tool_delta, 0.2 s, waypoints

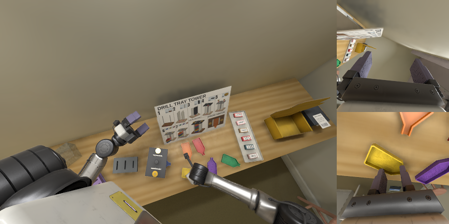R 146 825 -41, 5 100 -7, 80 0 61, 34. L -120 549 185, 76 -4 65, -21 -96 18, 94. Base. Camera 867, 0 92 39, 100 0 0

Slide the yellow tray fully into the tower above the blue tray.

R494506499504495540500 L499500500 B500500500
